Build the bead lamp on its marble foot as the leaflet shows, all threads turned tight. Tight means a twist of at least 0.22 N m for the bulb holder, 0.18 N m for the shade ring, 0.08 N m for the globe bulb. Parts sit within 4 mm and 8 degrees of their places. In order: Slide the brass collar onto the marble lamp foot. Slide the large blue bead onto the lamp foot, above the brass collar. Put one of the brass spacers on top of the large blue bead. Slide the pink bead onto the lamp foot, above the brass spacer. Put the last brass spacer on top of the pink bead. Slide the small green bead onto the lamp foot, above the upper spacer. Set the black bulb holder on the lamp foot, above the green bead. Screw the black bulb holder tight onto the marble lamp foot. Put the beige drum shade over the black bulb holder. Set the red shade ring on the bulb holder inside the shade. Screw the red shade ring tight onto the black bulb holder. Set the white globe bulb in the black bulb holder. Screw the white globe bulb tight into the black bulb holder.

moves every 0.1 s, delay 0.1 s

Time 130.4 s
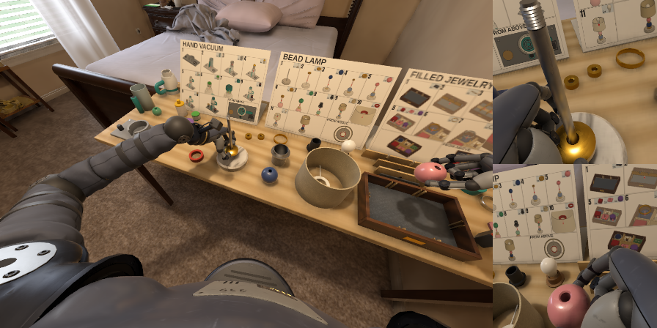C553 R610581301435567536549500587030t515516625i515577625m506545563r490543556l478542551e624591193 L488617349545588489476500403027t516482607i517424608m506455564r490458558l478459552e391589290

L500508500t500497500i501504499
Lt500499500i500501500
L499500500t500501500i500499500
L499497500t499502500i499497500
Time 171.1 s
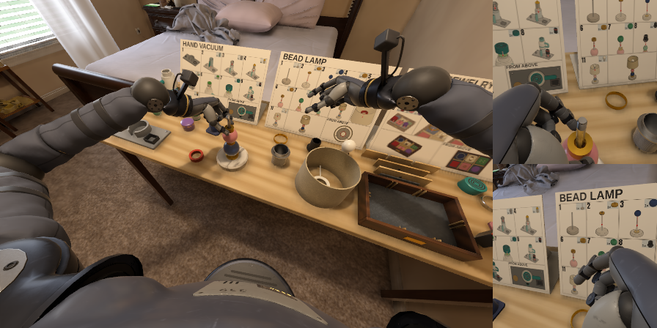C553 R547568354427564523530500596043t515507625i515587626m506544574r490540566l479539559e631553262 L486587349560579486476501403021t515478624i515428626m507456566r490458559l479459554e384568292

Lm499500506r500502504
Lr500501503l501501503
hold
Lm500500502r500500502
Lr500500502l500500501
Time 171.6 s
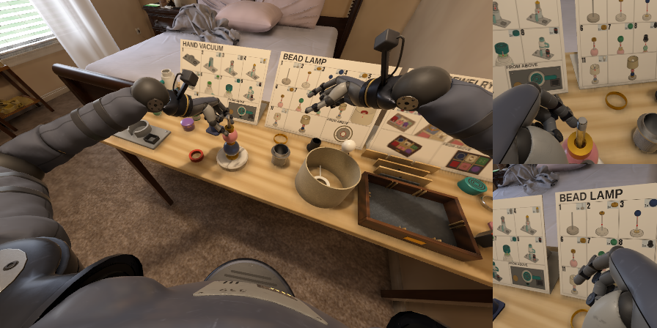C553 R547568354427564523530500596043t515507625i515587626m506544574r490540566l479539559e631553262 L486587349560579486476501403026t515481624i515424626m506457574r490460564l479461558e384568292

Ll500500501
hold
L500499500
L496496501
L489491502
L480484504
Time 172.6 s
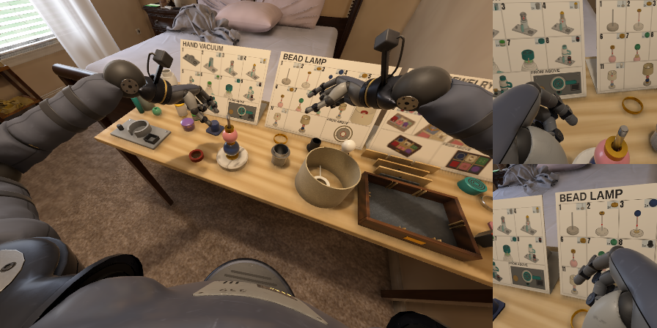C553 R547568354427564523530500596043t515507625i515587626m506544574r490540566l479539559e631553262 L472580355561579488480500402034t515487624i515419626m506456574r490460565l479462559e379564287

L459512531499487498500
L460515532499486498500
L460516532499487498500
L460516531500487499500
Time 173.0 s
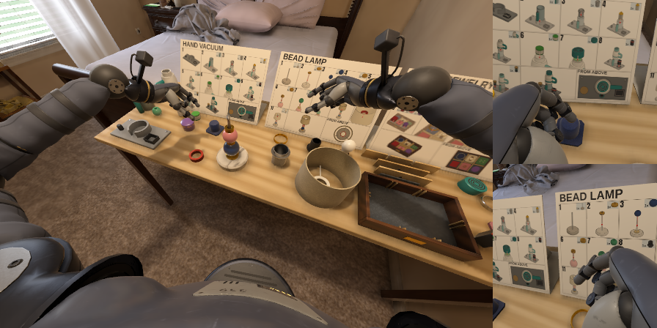C553 R547568354427564523530500596043t515507625i515587626m506544574r490540566l479539559e631553262 L454585369564576498499499400039t515490624i515416626m506456574r490460565l479462559e376564281

L460515531500487499500e499500498
L461515531500487499500e501499502
L461515532500487499500
L461516532501487499500
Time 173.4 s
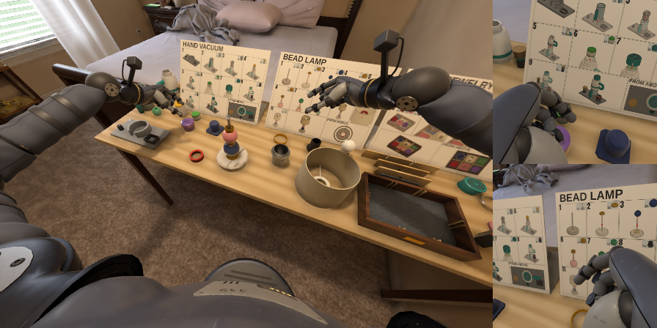C553 R547568354427564523530500596043t515507625i515587626m506544574r490540566l479539559e631553262 L437592383565575510518498402039t515490624i515416626m506456574r490460565l479462559e375564281

L460516531501486500500
L461516530501486500500
L461515531501486499500
L461515531501486499500
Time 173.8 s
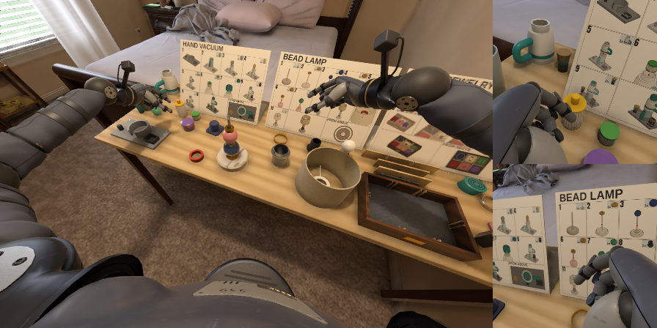C553 R547568354427564523530500596043t515507625i515587626m506544574r490540566l479539559e631553262 L419599397563574524537499407039t515490624i515416626m506456574r490460565l479462559e378567284

L461514532501485500500
L461514532501484500500
L462515531502484499500
L463517530502484500500
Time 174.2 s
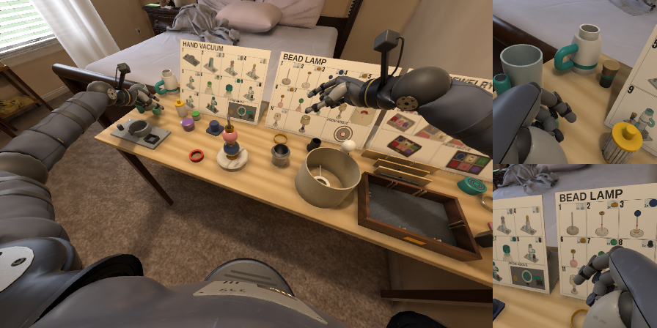C553 R547568354427564523530500595043t515507625i515587626m506544574r490540566l479539559e631553262 L401605411557573538557499418039t515490624i515416626m506456574r490460565l479462559e383571291

L467518528501485500500
L477516520501489500500
L487513512501493500500
L494507505501496501500
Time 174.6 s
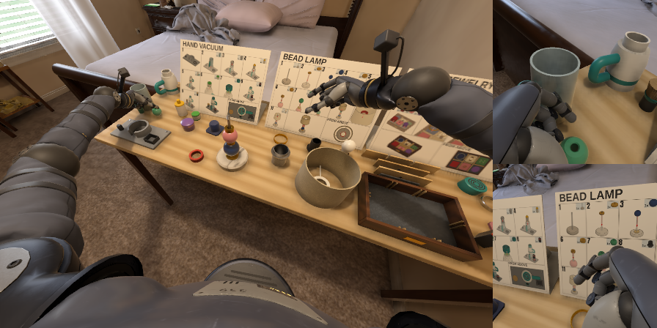C553 R547568354427564523530500595043t515507625i515587626m506544574r490540566l479539559e631553262 L388613421550572549571499429039t515490624i515416626m506456574r490460565l479462559e393574300

hold
L500500500
hold
L501501501
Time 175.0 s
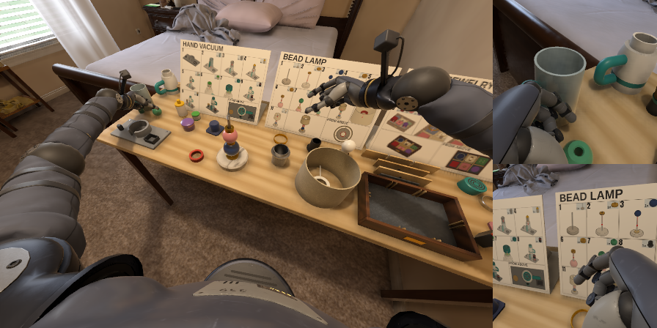C553 R547568354427564523530500596043t515507625i515587626m506544574r490540566l479539559e631553262 L387614422548572550572500431039t515490624i515416626m506456574r490460565l479462559e395574301

L501506501
L502512501
L502517501
L500518500
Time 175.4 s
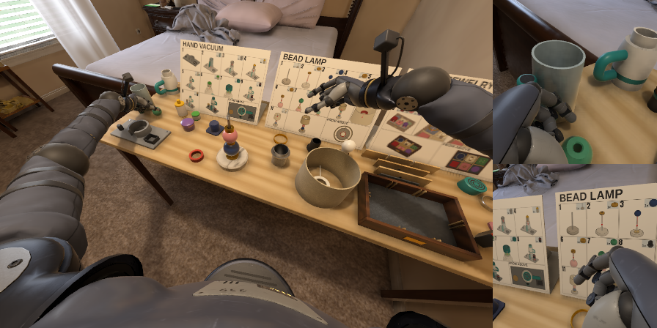C553 R547568354427564523530500596043t515507625i515587626m506544574r490540566l479539559e631553262 L388617422548572550572500431039t515490624i515416626m506456574r490460565l479462559e396575302

L500515500
L500510500
L500505500
hold
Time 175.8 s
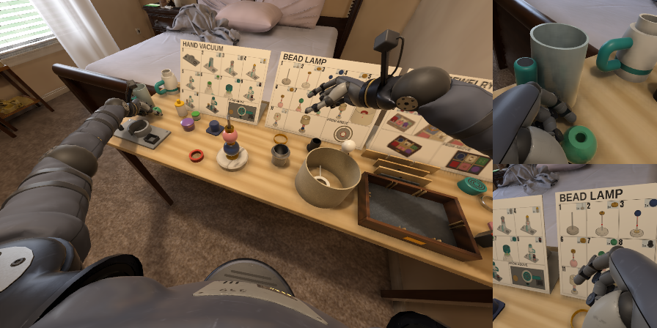C553 R547568354427564523530500596043t515507625i515587626m506544574r490540566l479539559e631553262 L388623422548572550572500431039t515490624i515416626m506456574r490460565l479462559e399578303

L500500500
Lt500494500i500503500
Li500504500
Lt500494500i500505500
Lt500496500i500505500
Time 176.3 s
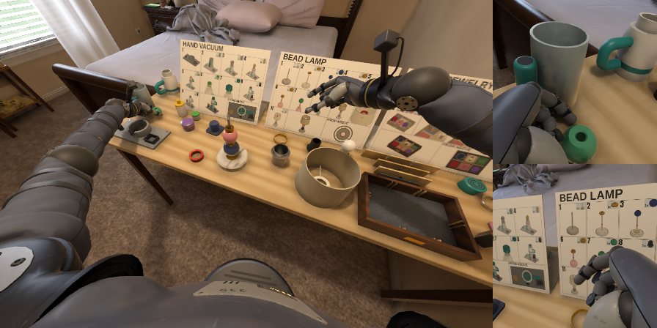C553 R547568354427564523530500596043t515507625i515587626m506544574r490540566l479539559e631553262 L388623422548572550572500431034t515486624i515419626m506456574r490460565l479462559e399578303

Lt500497500i500505500
Lt500497500i500506500
Lt500496500i500506500
Lt500496500i500506500
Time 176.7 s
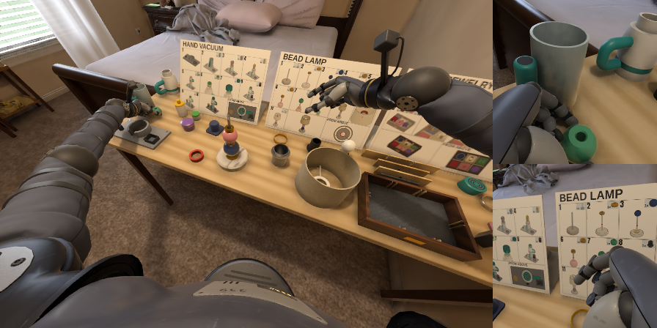C553 R547568354427564523530500596043t515507625i515587626m506544574r490540566l479539559e631553262 L388623422548572550572500431027t515482624i515425626m506456574r490460565l479462559e399578303

Lt500498499i500504499
Lt501494499i501507498m500500498r500499499l500499499
Lt501489498i501511497m500500497r500500497l501500498
Lt501488498i501511498m500500497l501500497
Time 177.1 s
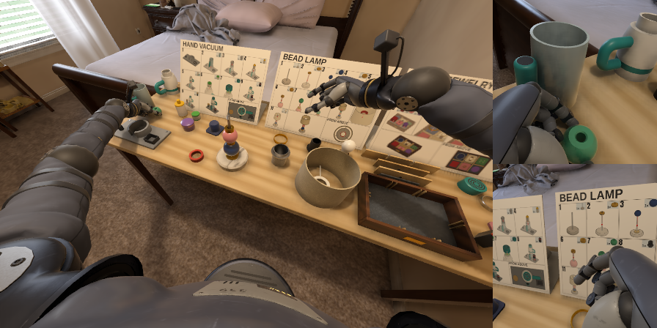C553 R547568354427564523530500596043t515507625i515587626m506544574r490540566l479539559e631553262 L388623422548572550572500431025t515482624i515427625m506456574r490460565l479461559e399578303

Lm500500497r500500497l501500497
Lt501488498m500500497r500500497
Lm500500497r500500497l500500498
Lm500500497r500500497l500500498
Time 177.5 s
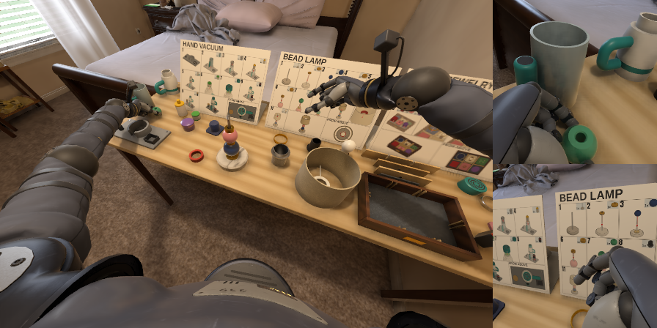C553 R547568354427564523530500596043t515507625i515587626m506544574r490540566l479539559e631553262 L388623422548572550572500431024t515481624i515428625m506456569r490460561l479461555e399578303

hold
L500498499m500500497r500499498l500499498
L500493499
L501487499m500500497r499499498e492492497
L507480495500502500500e484489491
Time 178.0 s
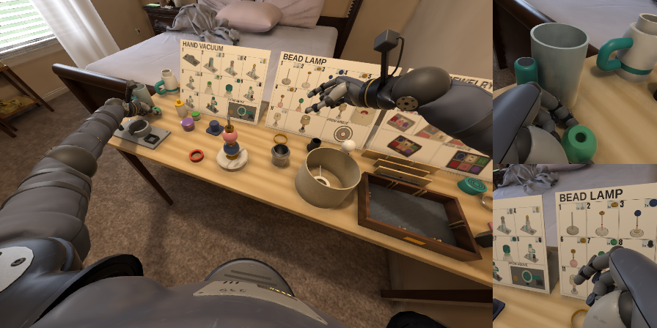C553 R547568354427564523530500596043t515507625i515587626m506544574r490540566l479539559e631553262 L388622422548572550572500431024t515481624i515428625m506456565r491460558l479460552e398578303

L514476489500505500500m500499498r500499499l500499499
L524476480500507500500
L533477474500509500500
L537478472500511499500t500489498r499499499l500499499
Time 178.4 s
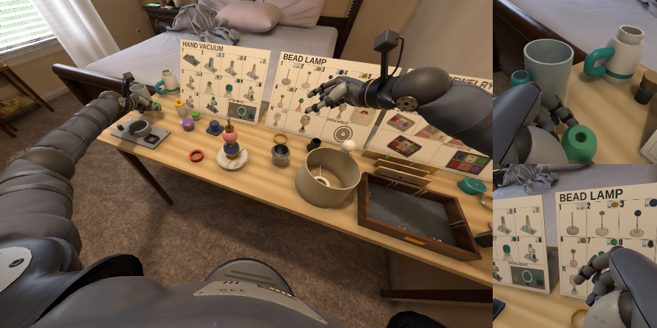C553 R547568354427564523530500596043t515507625i515587626m506544574r490540566l479539559e631553262 L394613418550572547568501427024t515481624i515428625m506456563r490459557l478459552e389574296

L538479471500511499500
L538479471500511500500
L538479471500511500500
L538479472500511499500
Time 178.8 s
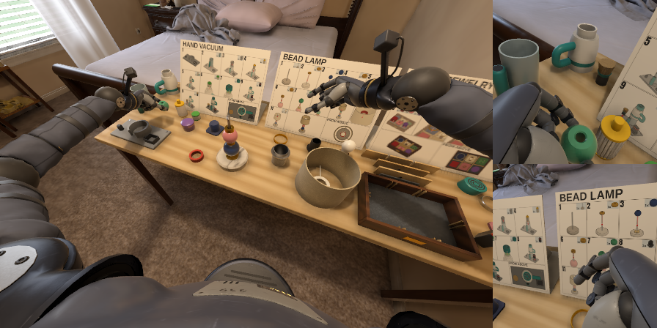C553 R547568354427564523530500596043t515507625i515587626m506544574r490540566l479539559e631553262 L411604405557572539556501417024t514481624i515428625m506455563r490458556l478458551e380570286

L539480472499511499500e491489490
L539480472499511500500
L539479473500511500500
L539479473500511500500
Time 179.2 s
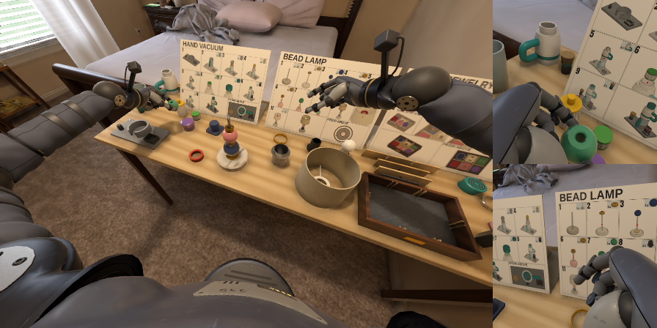C553 R547568354427564523530500596043t515507625i515587626m506544574r490540566l479539559e631553262 L428595392562572530543500410024t514481624i515428625m506455563r490458556l478458551e376566281

L538479472500510499500
L538479472500509499500
L539479473500509500500
L539480473500509500500
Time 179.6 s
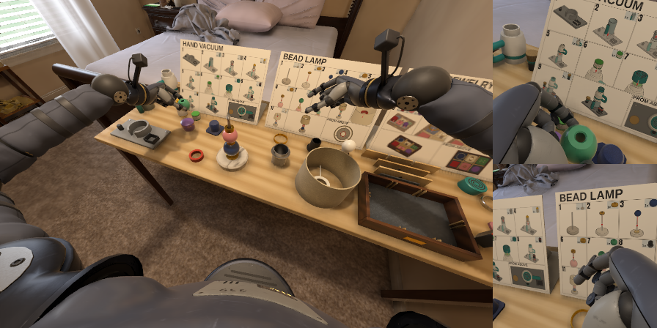C553 R547568354427564523530500596043t515507625i515587626m506544574r490540566l479539559e631553262 L444586380566572521530500404024t514481624i515428625m506455563r490458556l478458551e375564280

L539480472500509500500
L538479472500508500500
L538479472500508500500e506494511
L538480472499508500500
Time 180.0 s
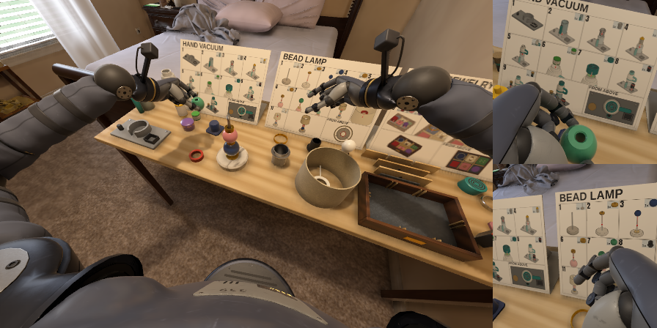C553 R547568354427564523530500596043t515507625i515587626m506544574r490540566l479539559e631553262 L461578368568572513518501402024t514481624i515428625m506455563r490458556l478458551e376563283

L538481472499507500500
L538483472500507500500
L535486474500506500500
L526493481500505499500
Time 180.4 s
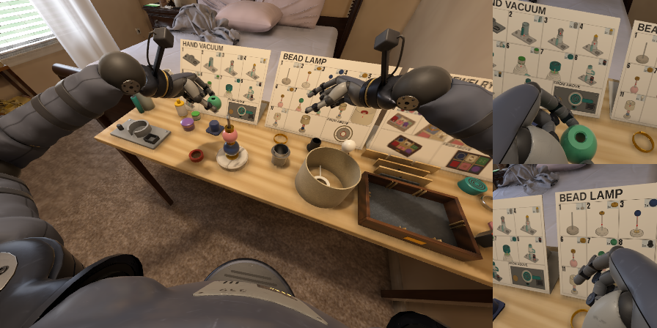C553 R547568354427564523530500596043t515507625i515587626m506544574r490540566l479539559e631553262 L478569355569572505507501400024t514481624i515428625m506455563r490458556l478458551e380562289

L516500488
L507502494
L502501498500501500500
hold
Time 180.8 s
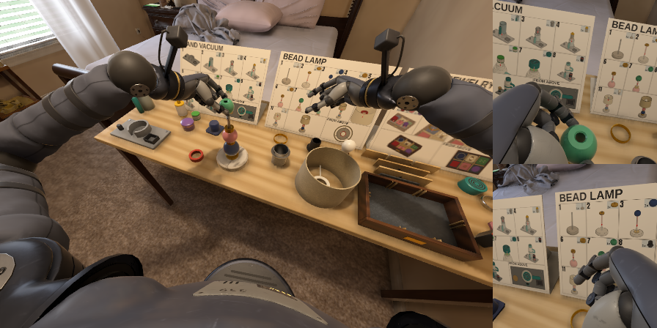C553 R547568354427564523530500596043t515507625i515587626m506544574r490540566l479539559e631553262 L486568349569572502503501400024t514481624i515428625m506455563r490458556l478458551e383563293

hold
L500503500
L500506499
L500507499
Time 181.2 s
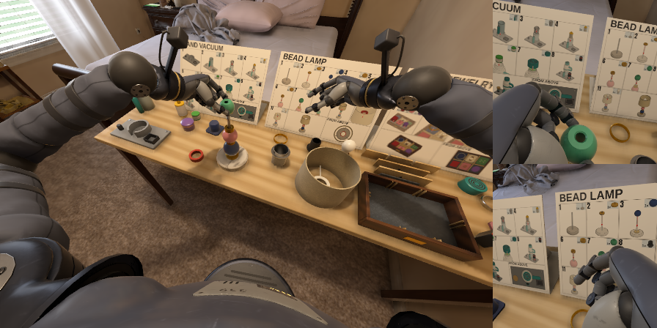C553 R547568354427564523530500596043t515507625i515587626m506544574r490540566l479539559e631553262 L486569349569572502502501400024t514481624i515428625m506455563r490458556l478458551e383563293

L500507500
L500507500
L500508500
L500511500
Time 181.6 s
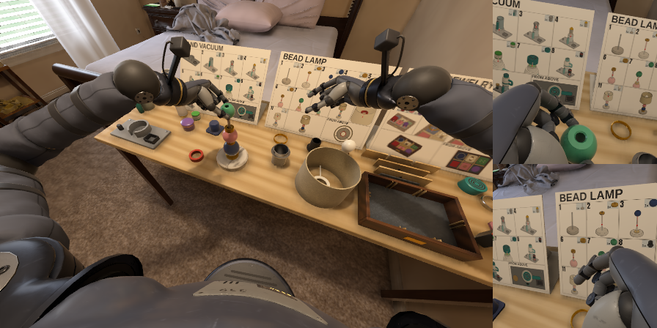C553 R547568354427564523530500596043t515507625i515587626m506544574r490540566l479539559e631553262 L487572349569572502502501400024t514481624i515428625m506455563r490458556l478458551e383564292

L500515500
L499517500
L500516500
L500512499t502489498r500499500
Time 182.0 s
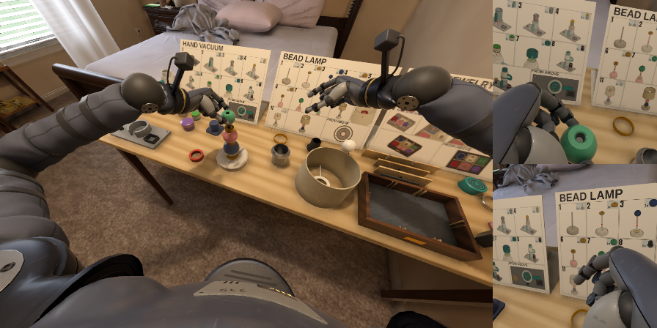C553 R547568354427564523530500596043t515507625i515587626m506544574r490540566l479539559e631553262 L487578349569572502502501400024t514481624i515428625m506455563r490458556l478458551e382566291

L500508499t501491499i501508499
L500504500t500497500i500503500
Lt499501500i500499500r500501500
Lt500502500i500498500
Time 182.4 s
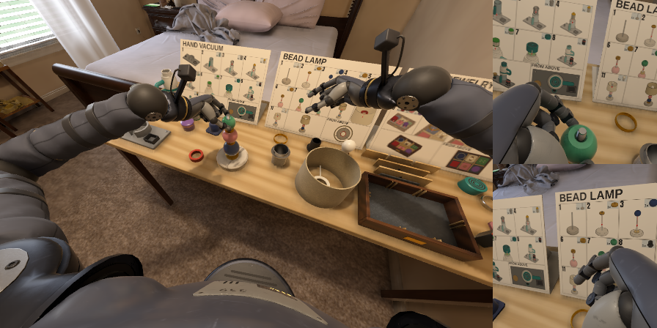C553 R547568354427564523530500596043t515507625i515587626m506544574r490540566l479539559e631553262 L487582349569572502502501400025t515481624i515427625m506455563r490457556l478458551e382568290

Lt500503500i500497500
Lt500504500i500496500
Lt500506500i500493500m500501505r500500503l500501503
Lm500502507r500501503
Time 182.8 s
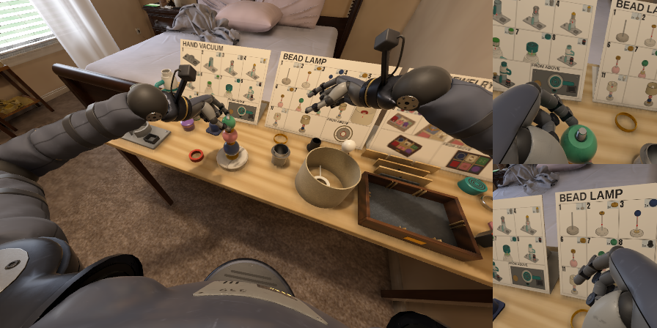C553 R547568354427564523530500596043t515507625i515587626m506544574r490540566l479539559e631553262 L487582349569572502502501400030t515484624i515423625m506455563r490458556l478458551e382568290

Lm500502507r500501507l501502506
Lm500500506l501501503
Lm500499504
Lm500499503r500500502l500500502
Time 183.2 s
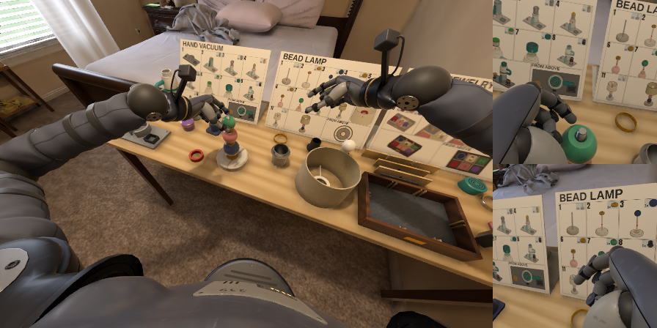C553 R547568354427564523530500596043t515507625i515587626m506544574r490540566l479539559e631553262 L487582349569572502502501400036t515489624i515418625m506458571r490460562l478460556e382568290

Lr500500502
Lr500500502
Ll500500502
L499499500r500500501
L496496500l501500501
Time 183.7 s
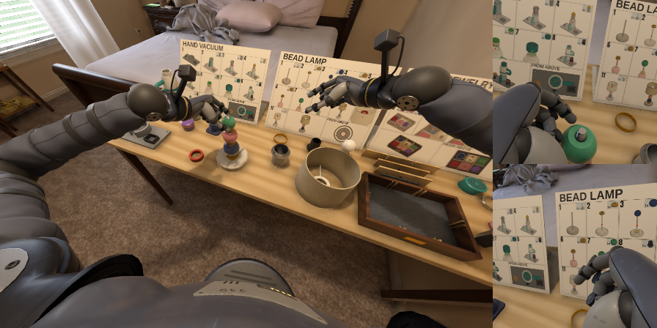C553 R547568354427564523530500596043t515507625i515587626m506544574r490540566l479539559e631553262 L487582349569572502502501400037t515489624i515418625m506457574r490459565l478461559e382568290

L491492499
L484488499
L480485499
L481486500
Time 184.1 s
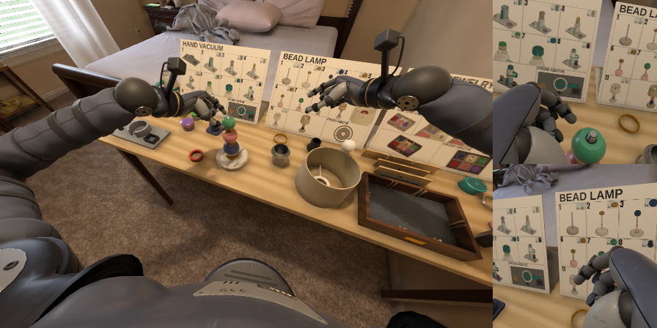C553 R547568354427564523530500596043t515507625i515587626m506544574r490540566l479539559e631553262 L481578349569572502502501400037t515489624i515418625m506457574r490460566l479460559e380566287

L486490500
L493495500
hold
hold
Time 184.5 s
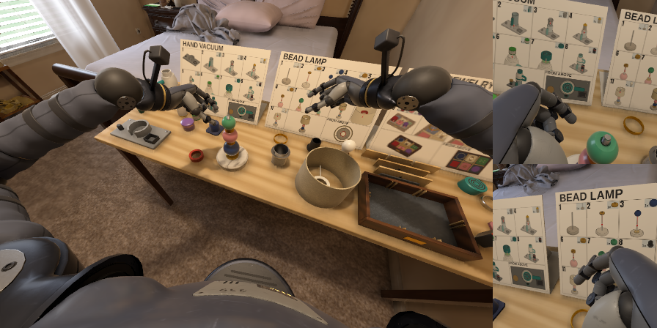C553 R547568354427564523530500596043t515507625i515587626m506544574r490540566l479539559e631553262 L477574349569572502502501400037t515489624i515418625m506457574r490460566l479460559e376563283

hold
L500499500e500496500
R500497500 L500497500e500493500
R500493499e500492500 L500493500e500492500
R500489499e500488500 L500489500e500489500
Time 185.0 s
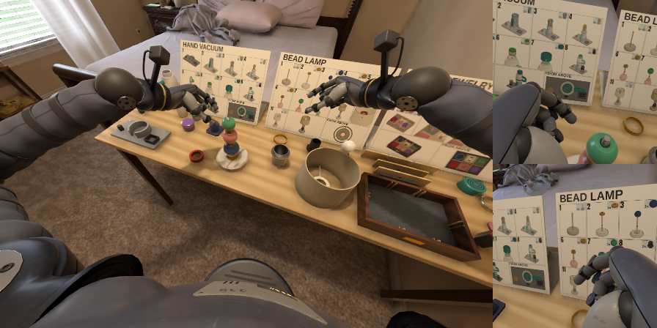C553 R547568354427564523530500596043t515507625i515587626m506544574r490540566l479539559e631553262 L477575349569572502502501400037t515489624i515418625m506457574r490460566l479460559e376562283

R500485500e500485500 L500486499e500485500
R500482500e500483500 L500483499e500484500
R500479500e500481500 L500480500e501482501
R500476500e500479500 L500476500e501480501
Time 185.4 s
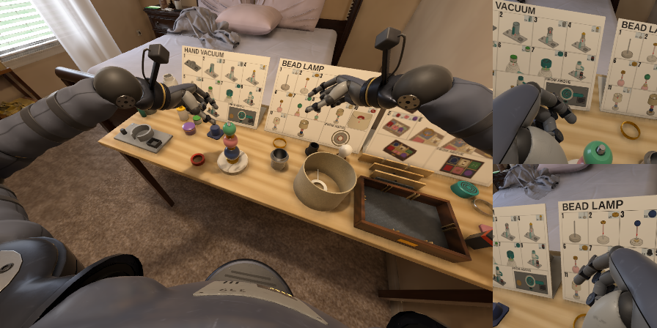C553 R547567354427564523530500596043t515507625i515587626m506544574r490540566l479539559e631554262 L477574349569572502502501400037t515489624i515418625m506457574r490460566l479460559e376563283

R500476500e500478500 L500476500e501479501
R500478500e500478500 L500478500e500478500
R500477500e500478500 L500477500e500477500
R500478500e500478500 L500477500e500477500
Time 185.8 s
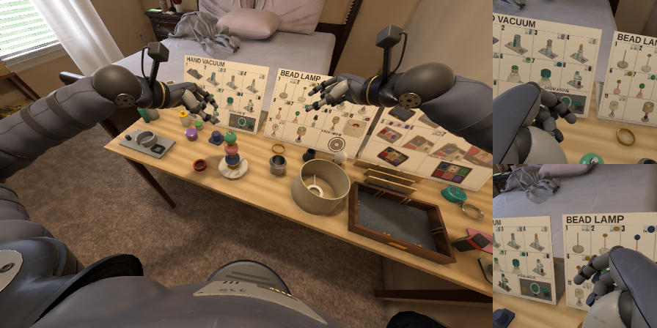C553 R548566354427564523530500596043t515507625i515587626m506544574r490540566l479539559e631554262 L477573349569572502502501400037t515489624i515418625m506457574r490460566l479460559e377563283

R500478499e500478500 L500478500e500477500
R500478499e500478500 L500478500e500478500
R500478500e500478500 L500478500e500478500
R500478500e500478500 L500478499e500478500
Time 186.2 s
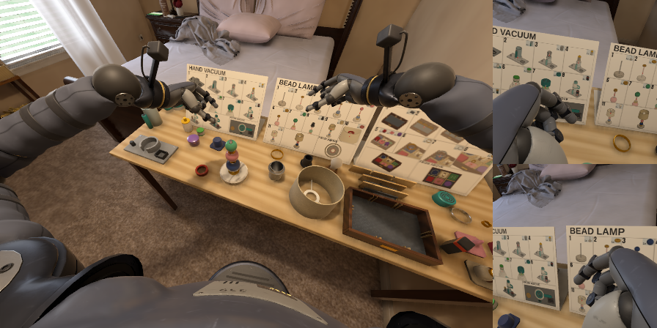C553 R547566354427564523530500596043t515507625i515587626m506544574r490540566l479539559e631554262 L477573349569572502502501400037t515489624i515418625m506457574r490460566l479460559e376563283

R500480500e500479500 L500480499e500480500
R500482500e500482500 L500482500e500482500
R500482500e500483500 L500482500e500482500
R500481500e500482500 L500481500e500482500
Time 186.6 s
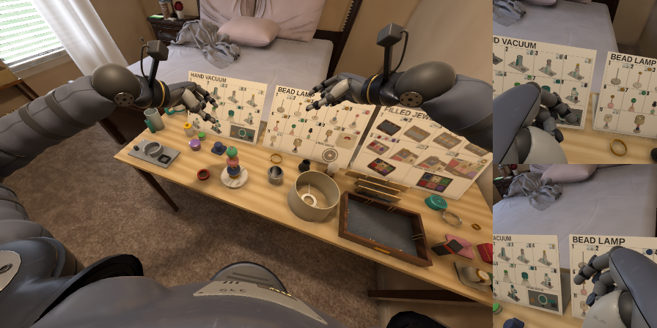C553 R548566354427564523530500596043t515507625i515587626m506544574r490540566l479539559e631553262 L477573349569572502502500400037t515489624i515418625m506457574r490460566l479460559e376562283

R500482500e500482500 L500482500e500482500
R500482500e500482500 L500482500e500482500
R500482500e500481500 L500481500e500482500
R500481500e500481500 L500480500e500481500
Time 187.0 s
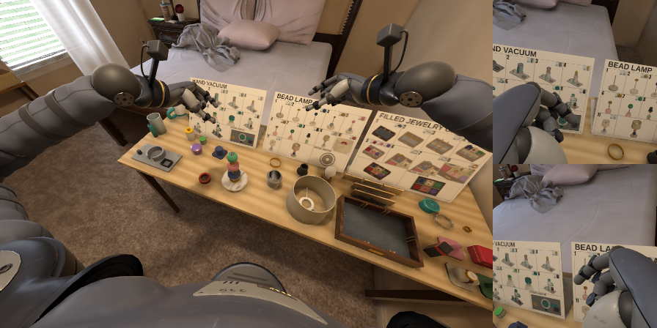C553 R548566354427564523530500596043t515507625i515587626m506544574r490540566l479539559e631553262 L477573349569572502502501400037t515489624i515418625m506457574r490460566l479460559e376562283

R500480500e500481500 L500481500e500480500
R500480499e500481500 L500481500e500481500
R500481499e500480500 L500481500e500481500
R500482500e500480500 L500481500e500481500
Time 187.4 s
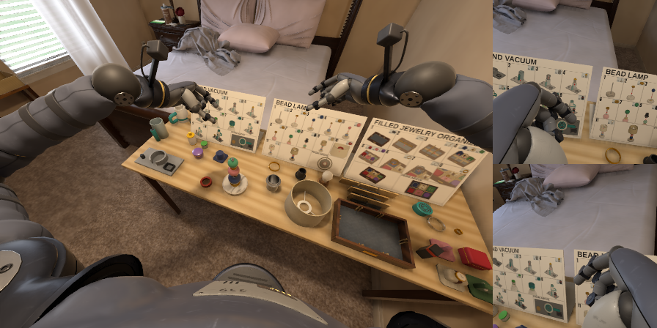C553 R547566354427564523530500596043t515507625i515587626m506544574r490540566l479539559e631553262 L477573349569572502502501400037t515489624i515418625m506457574r490460566l479460559e376563283

R500481500e500481500 L500482500e500481500
R500481500e500482500 L500482500e500481500
R500482500e500482500 L500482499e500481499
R500479500e500480500 L500479499e500480500
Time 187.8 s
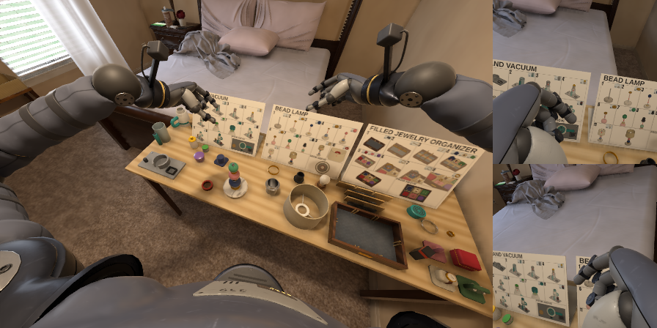C553 R548566354427564523530500596043t515507625i515587626m506544574r490540566l479539559e631553262 L477573349569572502502501400037t515489624i515418625m506457574r490460566l479460559e376562283

R500481500e500481500 L500481500e500482500
R500481500e500481500 L500481500e500481500
R500481500e500480500 L500480500e500480500
R500480500e500480500 L500480500e500480500
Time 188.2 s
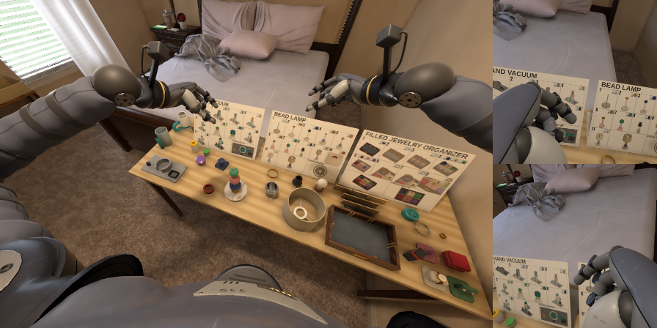C553 R548566354427564523530500596043t515507625i515587626m506544574r490540566l479539559e631553262 L477573349569572502502501400037t515489624i515418625m506457574r490460566l479460559e376563283

R500480499e500481500 L500480500e500481500
R500480499e500480500 L500480500e500480500
R500480500e500480500 L500480499e500480500
R500481500e500481500 L500481500e500481500
